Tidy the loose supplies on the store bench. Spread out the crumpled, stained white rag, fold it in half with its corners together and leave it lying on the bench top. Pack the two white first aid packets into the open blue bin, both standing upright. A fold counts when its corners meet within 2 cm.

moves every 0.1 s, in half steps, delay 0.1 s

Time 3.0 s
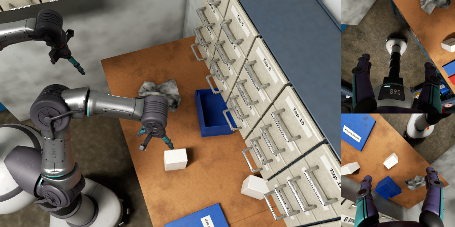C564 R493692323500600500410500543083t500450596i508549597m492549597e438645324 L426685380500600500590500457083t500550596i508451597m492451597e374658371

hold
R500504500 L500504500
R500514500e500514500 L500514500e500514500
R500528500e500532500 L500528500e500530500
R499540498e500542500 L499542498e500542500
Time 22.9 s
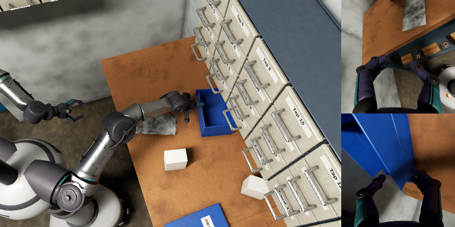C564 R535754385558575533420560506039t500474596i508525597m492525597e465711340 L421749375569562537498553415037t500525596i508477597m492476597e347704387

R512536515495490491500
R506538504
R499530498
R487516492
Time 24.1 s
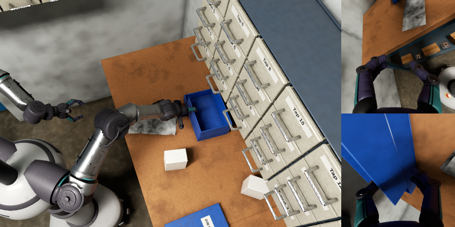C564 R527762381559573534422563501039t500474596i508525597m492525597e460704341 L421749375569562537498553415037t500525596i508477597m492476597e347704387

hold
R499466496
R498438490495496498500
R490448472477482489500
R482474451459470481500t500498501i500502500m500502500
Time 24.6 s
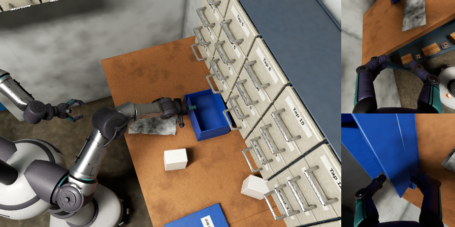C564 R527754379560573533423564496039t500475596i508525597m492525597e456698339 L421749375569562537498553415037t500525596i508477597m492476597e347704387

R478486440451464477500t500495501i500505500m500505500
R477490436449462478500t500491500i500509500m500509500
R477492436449462478500t500489500i500511500m500511500e470466487
R477492436451462477500t500490500i500511500m500511500e470470487
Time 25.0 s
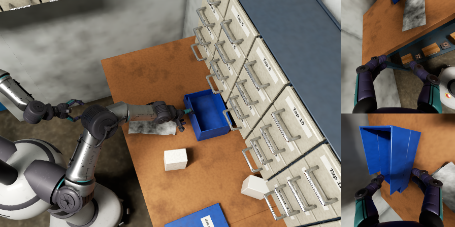C564 R522751366564573523441566454051t500468596i508531597m492531597e450690336 L421749375569562537498553415037t500525596i508477597m492476597e347704387

R477492436451462477500t500493500
R477492436449462478500
R477492436449464478500
R477492436451464477500e487470471
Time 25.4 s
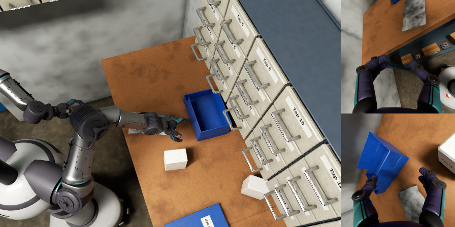C564 R518750354570570517466553422067t500460596i508539597m492539597e447685333 L421749375569562537498553415037t500525596i508477597m492476597e347704387

R475490437451462477500e496468461
R476492434449462478500e498470460
R477492436449462478500e501474461
R479492442454466478500e499480468
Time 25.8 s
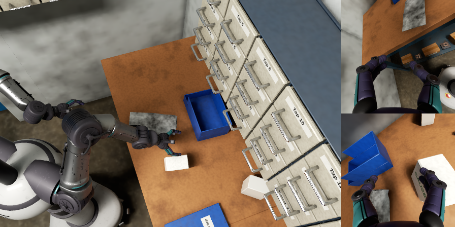C564 R512747338578562512501518402068t500460596i508540597m492540597e445677323 L421749375569562537498553415037t500525596i508477597m492476597e347704387

R486496462472478487500
R495498487490492495500
hold
hold
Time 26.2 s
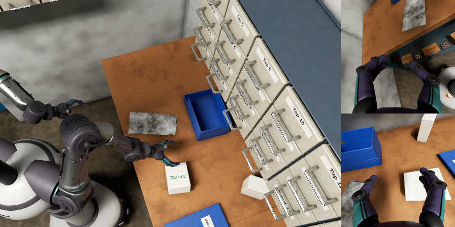C564 R509747332581557513515500401068t500460596i508540597m492540597e445675321 L421749375569562537498553415037t500525596i508477597m492476597e347704387

R500500500
R511500496500502500500
R549498482500506500500e543502482
R583498470500508500500e571506468
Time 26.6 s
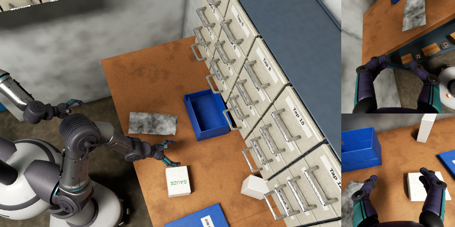C564 R512746331581557512514500401068t500460596i508540597m492540597e449676319 L421749375569562537498553415037t500525596i508477597m492476597e347704387

R597498463500510500500e576512464
R597498463500510500500e569518469
R595496463500510500500e563524473
R596496465500510500500e559530481
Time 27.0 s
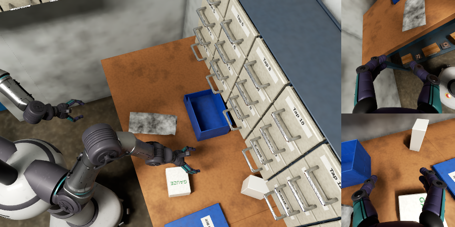C564 R532746323582558506507500400068t500460596i508540597m492540597e464680312 L421749375569562537498553415037t500525596i508477597m492476597e347704387

R598498465500510500500e555536489
R596498465500510500500e552544498
R596496465500510500500
R596496465499510498500
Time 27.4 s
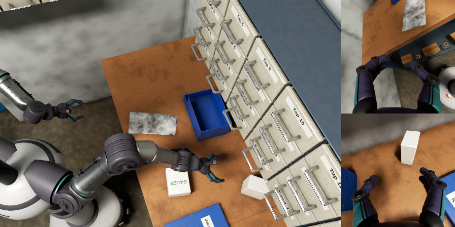C564 R553746315581558499499500400068t500460596i508540597m492540597e475689312 L421749375569562537498553415037t500525596i508477597m492476597e347704387

R598496465499512498500
R585496469502510499500
R548496485
R514496497499500498500
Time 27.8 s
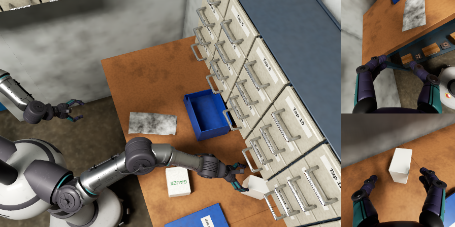C564 R572746308581558493492500400068t500460596i508540597m492540597e484704314 L421749375569562537498553415037t500525596i508477597m492476597e347704387

hold
hold
hold
R515524499501506497500
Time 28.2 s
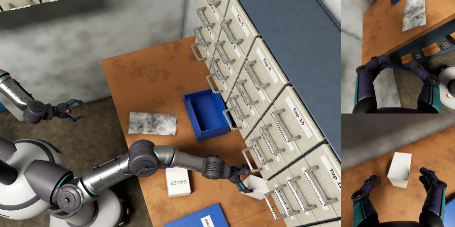C564 R573745308582558493492500400068t500460596i508540597m492540597e484704314 L421749375569562537498553415037t500525596i508477597m492476597e347704387

R527550499501512496500
R532558499
R525550499t500502500i500499500m500499500
R516532496
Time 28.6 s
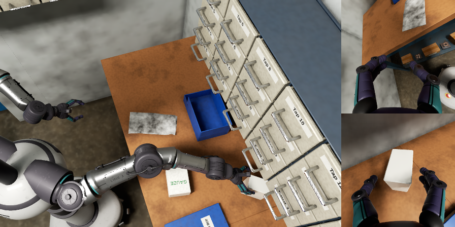C564 R578755308582556489487500401068t500460596i508540597m492540597e489720313 L421749375569562537498553415037t500525596i508477597m492476597e347704387

R508518497t500507501i500495501m500496501
R502508499t500501500i500499500m500499500
Ri500499500
Rt500506500i500495500m500495500
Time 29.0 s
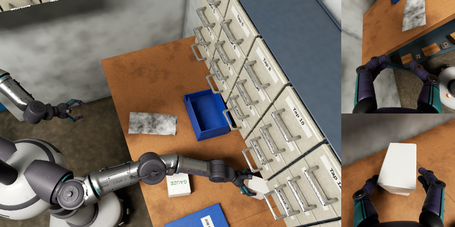C564 R580759308582556489487500401062t500464597i508537597m492537597e490724312 L421749375569562537498553415037t500525596i508477597m492476597e347704387

Rt500499500i500500499m500500499
Rt500501500i500497500m500498500
Rt500501500i500496500m500496500
Rt500503499i500495500
Ri500495500m500496500
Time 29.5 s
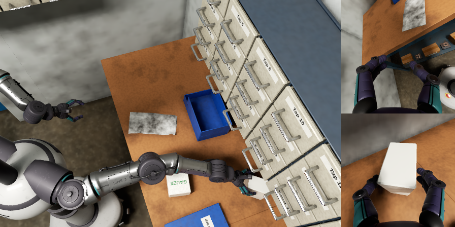C564 R580759308582556489487500401056t500465597i508533597m492534597e490724312 L421749375569562537498553415037t500525596i508477597m492476597e347704387

Rt500503500i500495500m500496500
Ri500495500m500496500
Rt500503500i500500499m500496500
Rt500498500m500496500
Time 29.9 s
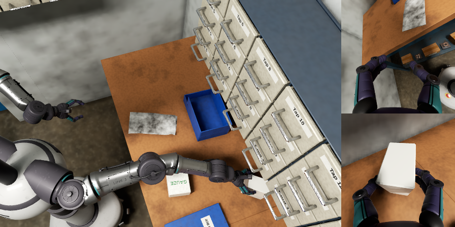C564 R580759308582556489487500401050t500468596i508530597m492529597e490723312 L421749375569562537498553415037t500525596i508477597m492476597e347704387

Rm500496500
Rt500504500i500496500m500497499
Rt500513499i500491500m500494499
Rt500520497i500486499m500489498
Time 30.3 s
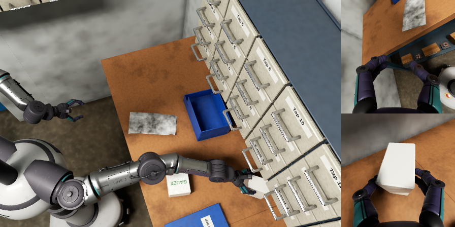C564 R580759308582556489487500401048t500469596i508529596m492528597e490724312 L421749375569562537498553415037t500525596i508477597m492476597e347704387

Ri500486499m500487498
R498494501t500518497i500483498m500484497
R490470502t500517497m500483497
R479446506
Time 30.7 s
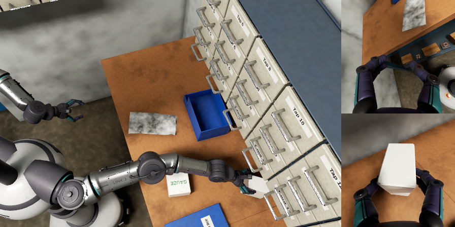C564 R579756308582556489487500401045t500471596i508528597m492527597e489720313 L421749375569562537498553415037t500525596i508477597m492476597e347704387

R462440518500496500500
R445444530500490500500
R434450541500486500500
R429454545500486500500
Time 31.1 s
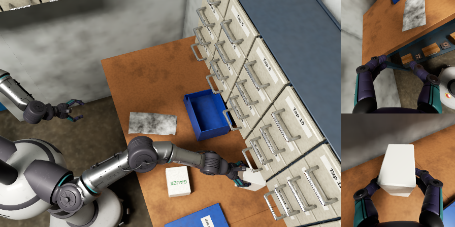C564 R568744314583556495493500400045t500471596i508528597m492527597e481700318 L421749375569562537498553415037t500525596i508477597m492476597e347704387

R427454545500486500500
R428456547500486500500
R430456549500486500500
R433458550500486500500
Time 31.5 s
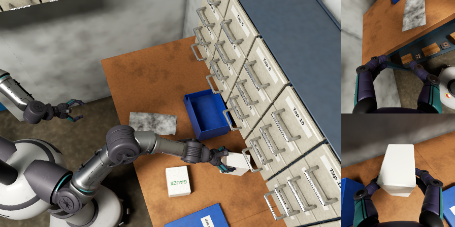C564 R553735325583555503504500400045t500471596i508528597m492527597e468685319 L421749375569562537498553415037t500525596i508477597m492476597e347704387

R439466556501484502500
R451474558501484502500
R472486540500490500500
hold
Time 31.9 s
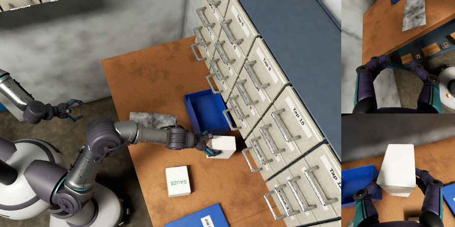C564 R543729335582556512514500401045t500471596i508528597m492527597e459681321 L421749375569562537498553415037t500525596i508477597m492476597e347704387

hold
hold
R495496534500494500500
R488494568500488500500
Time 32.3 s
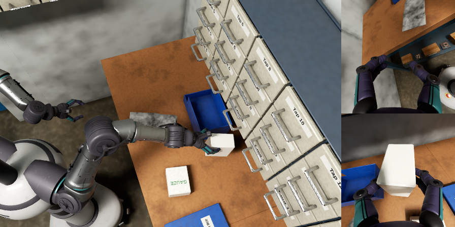C564 R542729339582556513516500401045t500471596i508528597m492527597e457681323 L421749375569562537498553415037t500525596i508477597m492476597e347704387

R485496582500484500500
R483498583499482498500
R484498585499480498500
R484498586499480498500
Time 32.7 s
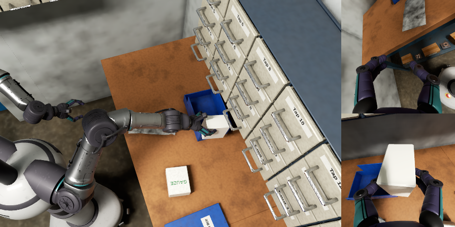C564 R539728354580555522527500404045t500471596i508528597m492527597e455685329 L421749375569562537498553415037t500525596i508477597m492476597e347704387

R484500586500480500500
R486500584500482500500
R485500582499482498500
R485500582499482498500
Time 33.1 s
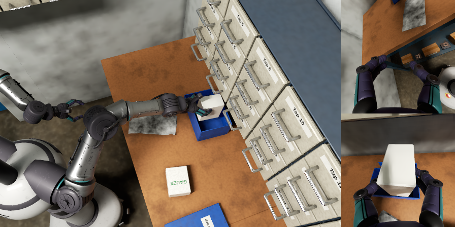C564 R536728375576555534542499409045t500471596i508528597m492527597e454693337 L421749375569562537498553415037t500525596i508477597m492476597e347704387

R485500578502484499500
R487504571502488499500
R490512555500492500500
R493522539
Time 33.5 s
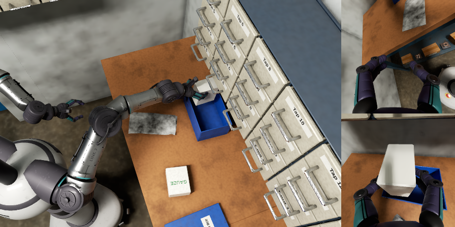C564 R533730391573555541550499413045t500471596i508528597m492527597e456702342 L421749375569562537498553415037t500525596i508477597m492476597e347704387

R499540520500498500500
R503560508
R511570507
R519572510
